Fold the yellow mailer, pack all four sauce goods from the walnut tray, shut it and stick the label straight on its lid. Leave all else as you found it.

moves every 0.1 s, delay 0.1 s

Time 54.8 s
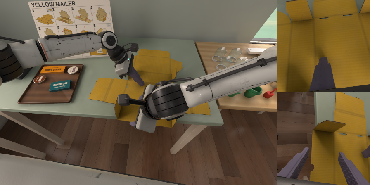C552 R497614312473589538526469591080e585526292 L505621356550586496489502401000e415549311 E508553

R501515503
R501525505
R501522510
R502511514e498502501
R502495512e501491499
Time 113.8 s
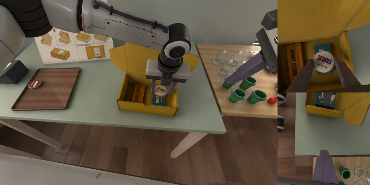C553 R576578321490598519518483597000e627515247 L523612333503598521599500484057e450524314 E508553

L499513500
hold
hold
hold
hold
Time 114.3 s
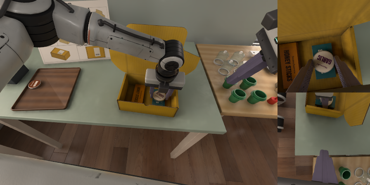C553 R576578321490598519518483597000e627515247 L523617334504598521599500484057e450526314 E508553

L500501500500500500516
hold
hold
hold
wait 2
L500484500e499490499
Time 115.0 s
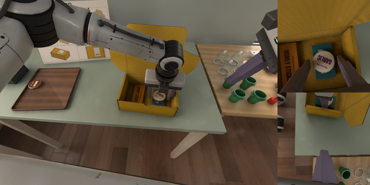C553 R576578321490598519518483597000e627515247 L523617334504598521599500484073e450526314 E508553

L500457501e495474496
L489445502500502500500e482468495
L469454503499505501500
L449471506499508500500
L436488508500511500500
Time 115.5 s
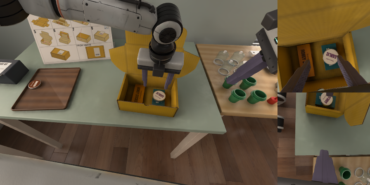C553 R576579321489598519518483597000e627515247 L514597335504598521598500479073e442515313 E508553

L431497509500512500500e430500487
L429499508499512501500e431502480
L429499508500512501500e433507474
L429500508500511501500e438510469
L429500509500512501500
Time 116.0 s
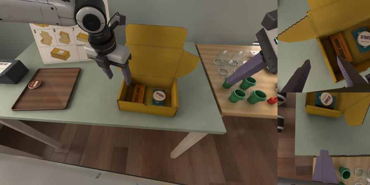C553 R576579321489598519518483597000e627515247 L477594339510598520591499458073e404515304 E508553

L429500509499513501500
L429500509499514501500
L430501509500515501500e464515461
L430502509500517501500e472512464
L430502510500518501500
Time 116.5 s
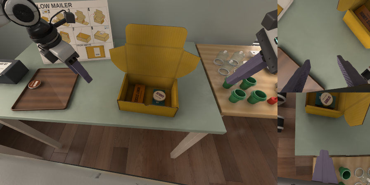C553 R576578321489598519518483597000e627515247 L439594345514598516577499436073e377524283 E508553

L430502510500519501500
L430502509501520501500
L429502509501520501500
L429503509500520501500
L430503510500519502500e503498506
